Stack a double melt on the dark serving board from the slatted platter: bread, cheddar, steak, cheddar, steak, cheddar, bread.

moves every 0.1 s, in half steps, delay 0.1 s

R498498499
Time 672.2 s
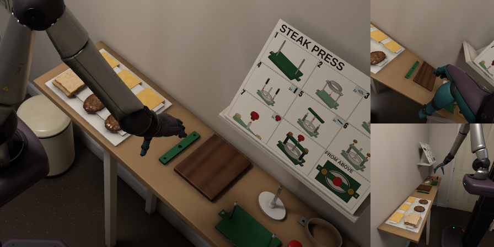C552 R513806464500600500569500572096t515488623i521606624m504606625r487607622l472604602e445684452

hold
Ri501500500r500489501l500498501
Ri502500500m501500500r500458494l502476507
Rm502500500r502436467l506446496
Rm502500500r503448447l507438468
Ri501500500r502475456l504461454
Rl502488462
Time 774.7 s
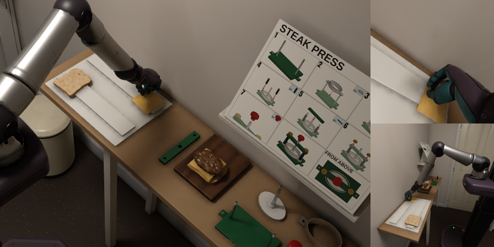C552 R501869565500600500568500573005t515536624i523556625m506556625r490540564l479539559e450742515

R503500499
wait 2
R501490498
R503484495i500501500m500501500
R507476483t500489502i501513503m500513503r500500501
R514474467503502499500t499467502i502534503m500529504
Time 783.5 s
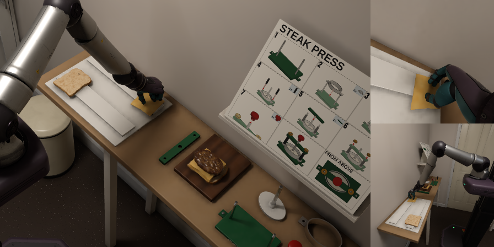C552 R505869556500600500583500556024t515527624i524567626m506566626r490540566l479539560e443741518

hold
R499498497
hold
R499500497
Ri500500499
R499502497
hold
R499502497m501501500
R501502498500490500500i500500501
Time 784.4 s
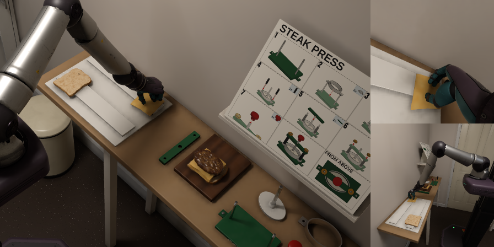C552 R505869556500600500582500557024t515527624i524566625m506566625r490540566l479539560e443742518

R501502498500476500500
R501502498500464500500m500501500
R498502499500458500500
R498500499502458501500
R497500501502456501500
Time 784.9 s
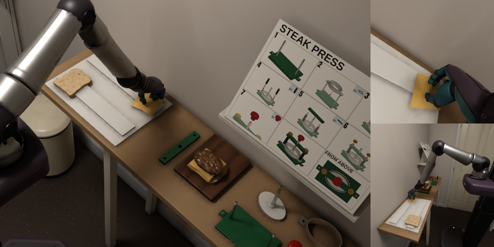C552 R505869556500600500567500574024t516527624i523566626m506566625r490540566l479539560e456739510

R498502499502456501500t499500500
R498500499500456500500
R498500499499456502500t498500500i501501500
R498502499499456502500
R498502499502456501500
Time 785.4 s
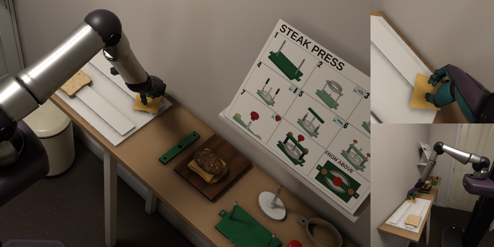C552 R504869557500600499543501590024t515527624i524566625m506567625r490540566l479539560e471739499

R497502498502458501500
R498502499502458501500i500501500
R503500499500458500500
R505498498501458498500
R503500499503456499500
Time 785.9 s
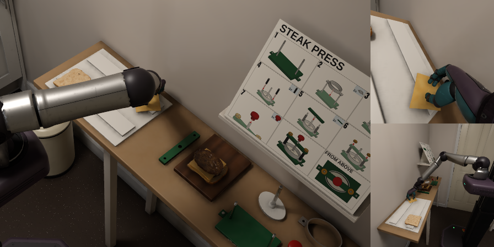C552 R504869557500600499512501599024t515527624i524566625m506566625r490540566l479539560e495756467

R500502500502456501500
R498502499502456501500
R498502499500456500500
R497502501500456500500
R497502501500458500500
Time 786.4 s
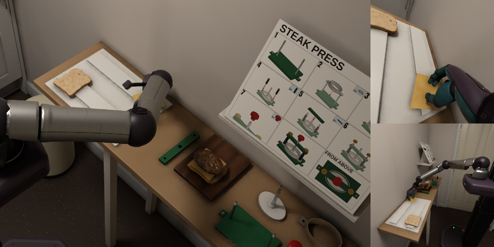C552 R505869558501600500480500598024t515527624i524567625m506567625r490540566l479539560e497778453

R497502501502458501500
R496502500502466501500t500501500
Rt500501500
Rt500501500
Rt500500499
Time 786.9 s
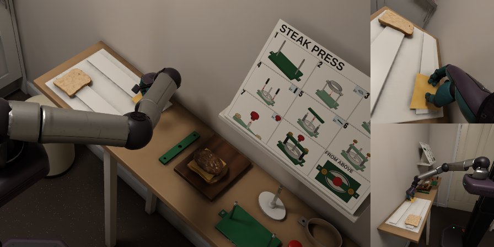C552 R504869558500600501458499591024t515527624i524567625m506567625r490540566l479539560e495785455

Rt499500500
R498498499t499500500
R498494499
R497488498t500497500i500503500m500503500
R497488498500510500500t500484500i500515500m500514500
R497488498500526500500t501473500i500526500m500526500
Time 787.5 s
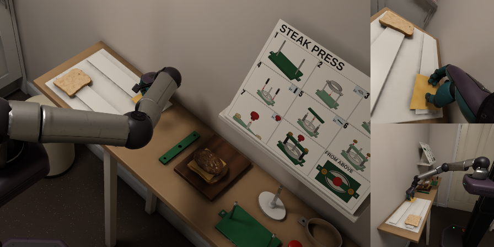C552 R504868558500600501457499591028t514526624i524568625m506568625r490540566l479539560e495785456

R499492497500540500500t501466499i500534499m500533500
R499492497500546500500t500474498i500525498m500527499
R498494499500546500500t500485498m500515499
R498494499500546500500i500504499e506430515
R497494501500546500500
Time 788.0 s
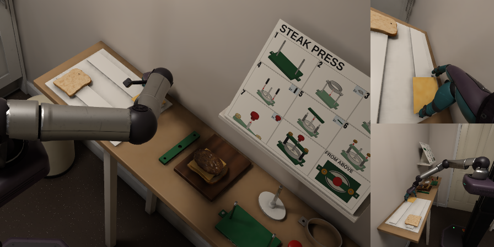C552 R504867558500600500489500599096t515488623i524606624m507606625r490540566l479539560e498773454

R498494499500546500500
R497494498500542500500
R497496498500538500500
R495498497500536500500
R497496498500538500500e386386668
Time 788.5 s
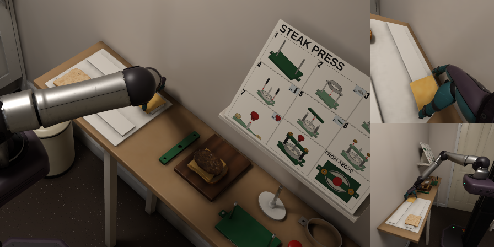C552 R504867558500600500518500598096t515488623i524606624m507606625r490540566l479539560e495754466

R501490498500540500500
R505488498501544498500
R507490495499546497500
R504494493499548497500
R504498493498548499500
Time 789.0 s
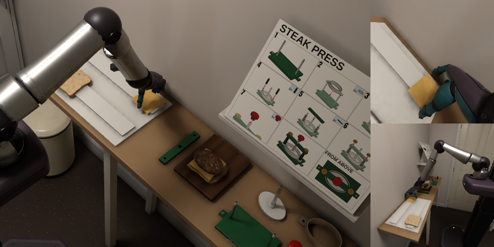C552 R504865558500600501547500588096t515488623i524606624m507606625r490540566l479539560e471736497

R501502494498546499500
R500502491498546499500
R499502493498534499500
hold
hold
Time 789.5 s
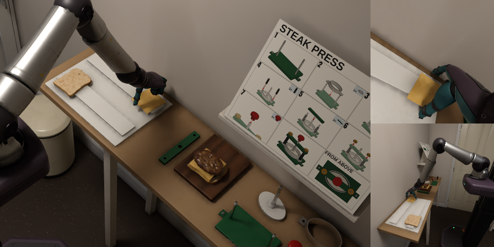C552 R504865557500600500572500569096t515488623i524606624m507606625r490540566l479539560e451736512

hold
R498500495500500500500
R497500496
hold
hold
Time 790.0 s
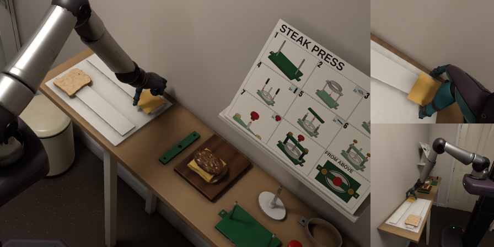C552 R504865557500600500573500568096t515488623i524606624m507606625r490540566l479539560e449737513

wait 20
R501500498t500502501i500498501m500498500
R500502500501498498500
R500506500501496498500
R501508498
R501512498
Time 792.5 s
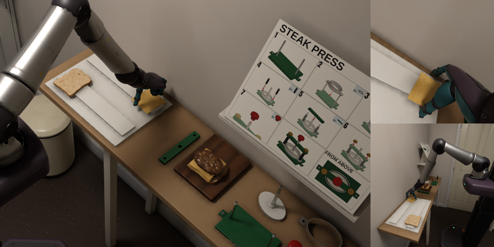C552 R504866557501600500572499569096t515490624i524604625m507604625r490540566l479539560e449737513

R501512498
R499512497
R499510497
R499512497
R501512498
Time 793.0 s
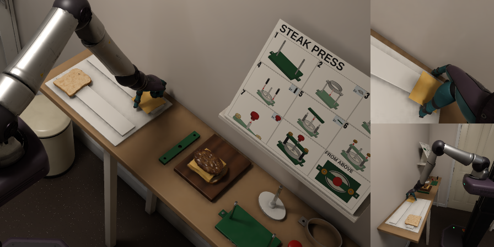C552 R504869557501600500572499570096t515490624i524604625m507604625r490540566l479539560e450740514

R501514498
R499512497
R500512496
R499508497
R499508497
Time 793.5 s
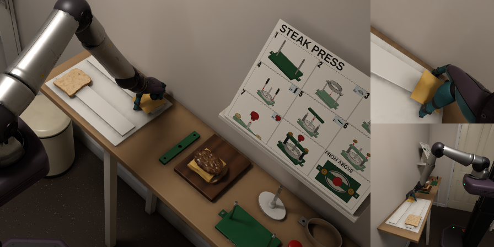C552 R504872557501600500572499570096t515490624i524604625m507604625r490540566l479539560e450743515

R501508498
R499498497
Rm500500501
hold
hold
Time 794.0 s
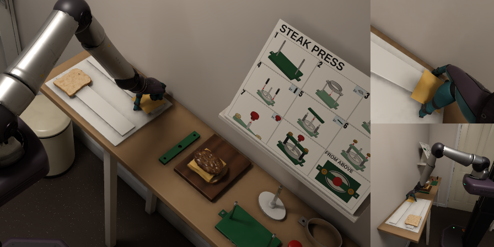C552 R504872557501600500572499570096t515490624i524604625m507604625r490540566l479539560e450743515

hold
hold
hold
R502498497502500501500
R505496496
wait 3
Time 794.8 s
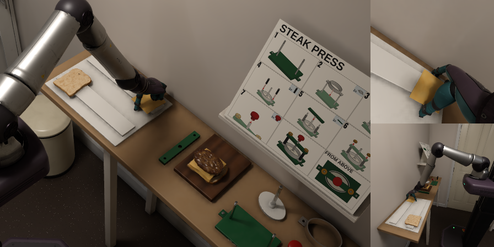C552 R505872557501600501572499570096t515490624i524604625m507604626r490540566l479539560e451743514

Rt500508501i500494501m500495500
Rt500514501i500488501m500489500
Rt500513500i500489500m500489500
Rt500506500m500495500
Rt500503500i499500500m500498500r500500499l500500499
Rt500505500i500498500m500496500r500500497l500500498
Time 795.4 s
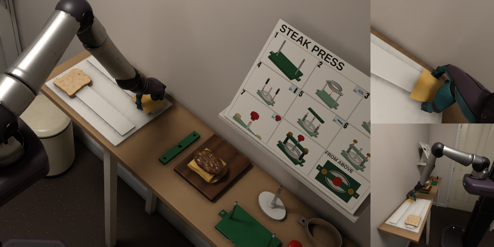C552 R505872557501600501572499570076t515502625i524592625m506594626r490540566l479539560e451743514

Rt500505500l500500497
hold
Rt500503500i500498500m500498500r500501498l500501498
Rm500498500
Rt500503500i500498500
Rt500503500i500498500m500497500
Rt500502500
R499496497
R499490497r500500501l501500501
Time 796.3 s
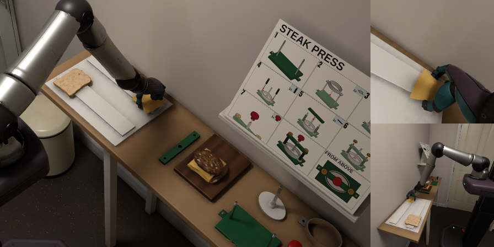C552 R505872557501600501572499570066t515508624i524589625m506588626r490541562l478540556e451743514

R499482497
R499476497
R500468496r500500501l500499501
R500462496r500500501
R499458497
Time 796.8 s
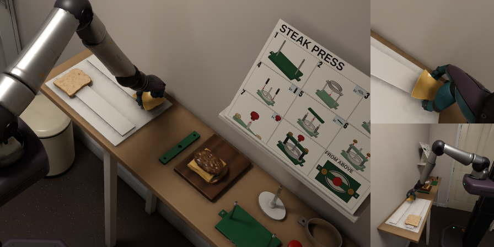C552 R505868557501600501572499570065t515508624i524588625m506588626r490541563l479539557e451739514

R501460498i500499500r500500501
R501472498
Rl501500501
R499494497
hold
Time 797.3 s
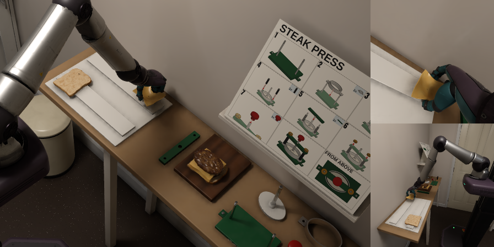C552 R505862557501600501572499570065t515508624i524588625m506588626r490540564l479539558e450733511

hold
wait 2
R507488488
R516478475
R536472451
R552474431
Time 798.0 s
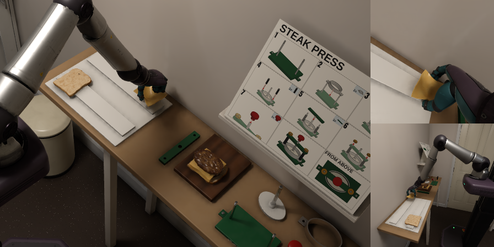C552 R507859554501600501572499570065t515508624i524588625m506588626r490540565l479539558e453730509

R569478408500498500500
R579480395
R585480389500496500500
R586480387
R586480387502496501500e593486373
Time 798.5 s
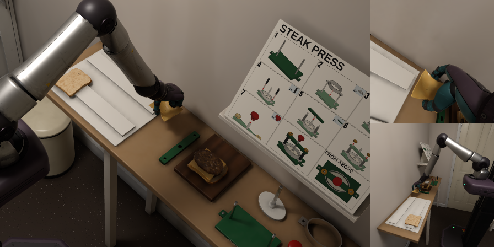C552 R522855535501600501571499571065t515508624i524588625m506588626r490540565l479539558e468725495

R585482385e589494362
R586484387
R585486389499498502500
R577490399
R569492408500498500500
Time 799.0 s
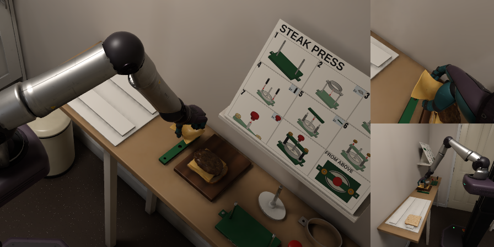C552 R540852511500600501569499572065t515508624i524588625m506588626r490540565l479539558e486724464

R564494414501498498500
R564496414501498498500
R562500418
R548510435
R529518461502498501500
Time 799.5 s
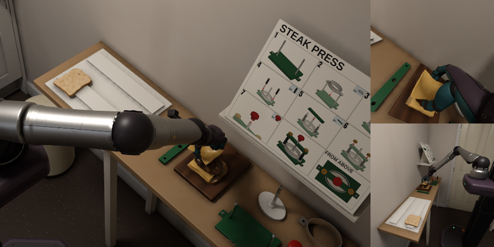C552 R554852492501600500568499573065t515508624i524588625m506588626r490540565l479539558e495740420

R511516484
hold
R498500499
hold
hold
hold
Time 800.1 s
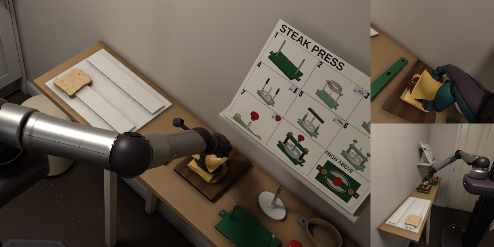C552 R557854488500600501568499574065t515508624i524588625m506588626r490540565l479539558e494749412

hold
R496498503
hold
R496498503
hold
R496498500
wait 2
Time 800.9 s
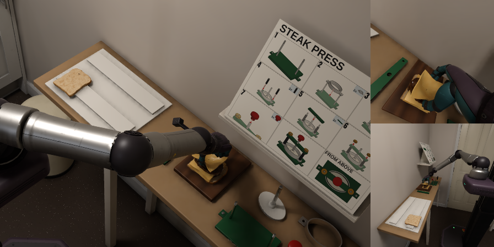C552 R557854489500600501568499574065t515508624i524588625m506588626r490540565l479539558e494749412

R497504501
R497512501
R497518501
R497520501
R497514501t500497501i500502501m500502500
Rt500489501i500509501m500510501r500500501l500500501
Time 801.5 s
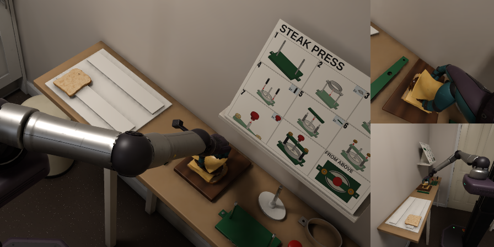C552 R557858489500600501568499574065t515508624i524588625m506588626r490540565l479539558e495751413

Rt500482499i500516499m500516500
Rt500484498i500511499m500515499r500500501
Ri500509498
hold
Ri500502499
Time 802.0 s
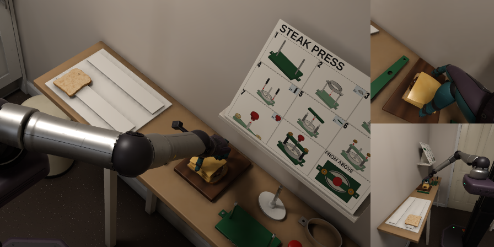C552 R557858489500600501568499574096t515488623i524605625m507605625r490540566l479539559e495751414

hold
hold
hold
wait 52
R491476504
R480456512499498497500
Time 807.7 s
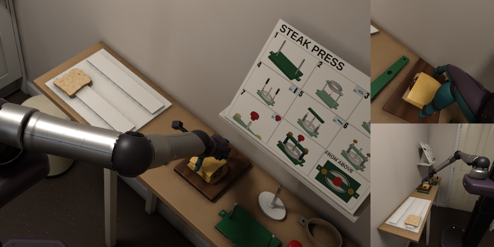C552 R557858489500600501568499574096t515488623i524606624m507606625r490540566l479539559e495751414

R450448532499488497500
R419460551500474500500
R397480566499464502500
R389494571500458500500e502502505
R386502574500456500500e506508515
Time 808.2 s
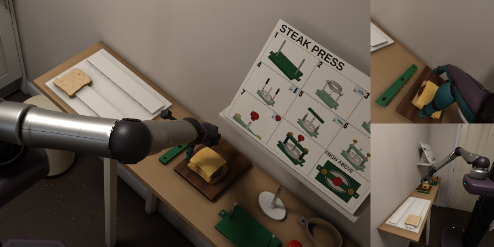C552 R543850498501600501556499583096t515488623i524606624m507606625r490540566l479539559e494741417

R385506575500456500500e508518514
R385506575500456500500e511522522
R385508575500458500500e511526525
R383508574502456501500e512528532
R383508574502456501500e513532535
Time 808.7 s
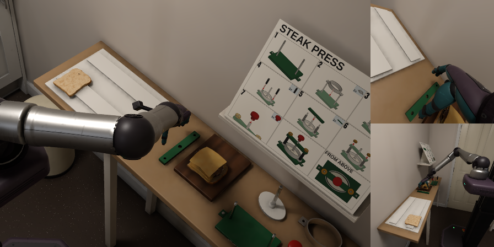C552 R521852513501600501529499596096t515488623i524606624m507606625r490540566l479539559e496744420

R386506574500456500500e513534542
R384508573500458500500
R386506574500458500500
R383508574499456502500
R386506574500456500500e508546564
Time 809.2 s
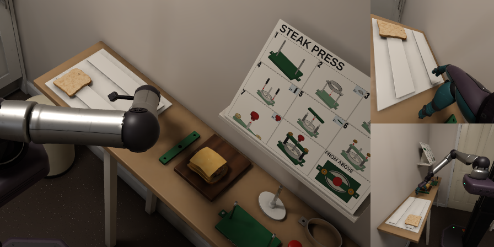C552 R497854530501600501497499600096t515488623i524606624m507606625r490540566l479539559e498750431

R386508574500456500500e505552569
R386506574502456501500e501550572
R386506574500456500500e496552580
R386506574500458500500
R386508574500458500500
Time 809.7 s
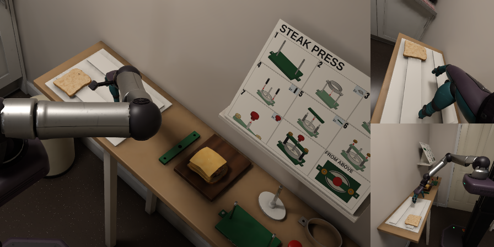C552 R472855547500600501464499593096t515488623i524606624m507606625r490540566l479539559e499760446

R386508574502458501500
R387506572502456501500e471556598
R389510571500456500500e463556599
R394514567500458500500e457556597
R415524554500466500500e458554580
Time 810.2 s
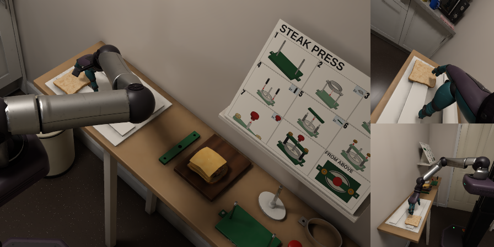C552 R448858563500600500435500576096t515488623i524606624m507606625r490540566l479539559e495771467

R441530536502474501500
R470526517502484501500
hold
hold
hold
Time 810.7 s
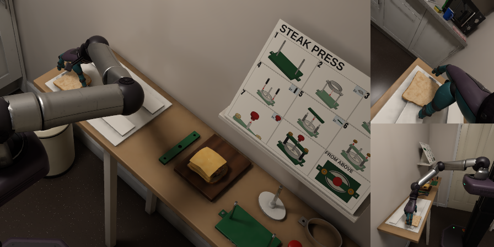C552 R436863572499600500422499563096t515488623i524606624m507606625r490540566l479539559e488780479

hold
R499498497
R500498496
R503498495
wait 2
R499498497
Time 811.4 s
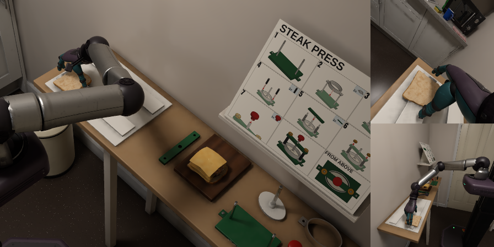C552 R436863571499600501422499563096t515488623i524606624m507606625r490540566l479539559e488780479

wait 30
R499514497498500499500
R499528497
R499538497
R499534497
R499522497
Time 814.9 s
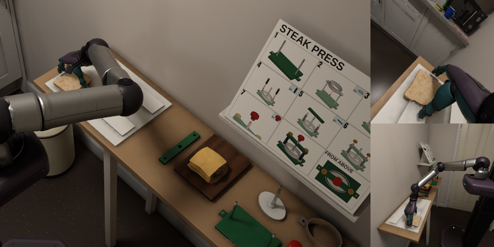C552 R436868571500600500422500563096t515488623i524606624m507606625r490540566l479539559e487782480

hold
hold
Rt500509501i500492501m500494500
Ri500491501
Rt500508501m500494500
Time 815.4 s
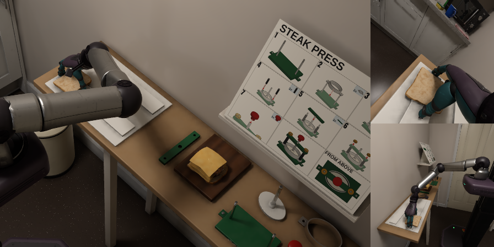C552 R436870571500600500422500563096t515489623i524604624m507605625r490540566l479539559e487783480

Rt500502500m500499500
R499498497501502498500t500501500m500496500
R501498498501516498500
R501498498500530500500
R501498498500538500500
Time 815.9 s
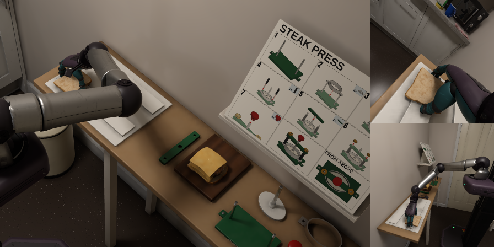C552 R436870571500600500425500567085t515497624i524597625m506597625r490540566l479539559e487780480

R499498497500538500500e496426528
R498498499500538500500e482398549
R498500499500538500500
R499502497500538500500e425360593
R497502494500538500500m499500501
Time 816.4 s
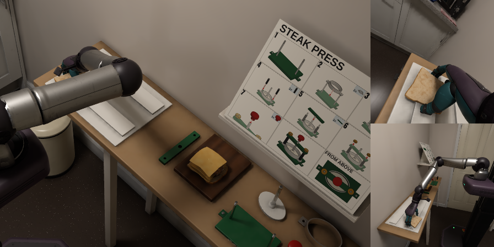C552 R436870572500600500448500585085t515497624i524597625m507597625r490540566l479539559e482759491

R498502495498542499500
R501500498498550499500m499499501
R506498501499558497500m499498501
R506498501499562497500
R505500498499568497500
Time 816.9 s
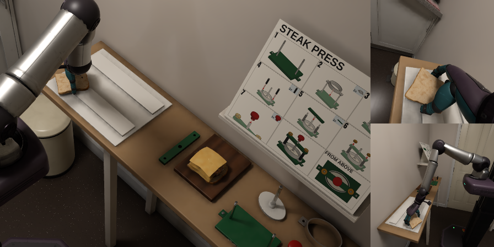C552 R435870571499600500481500598085t515497624i524597625m506597625r490540566l479539559e445735514

R504500497499580497500
R500500496497590496500
R497500496497598496500
R498502495498602499500
R496500495501586498500t500490499i500509499m500510500
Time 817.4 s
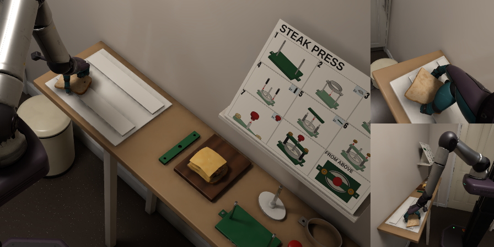C552 R437870571500600500536500593084t515497624i524597625m506596626r490540566l479539559e415734521

R493498496501552498500
R492498498
hold
hold
hold
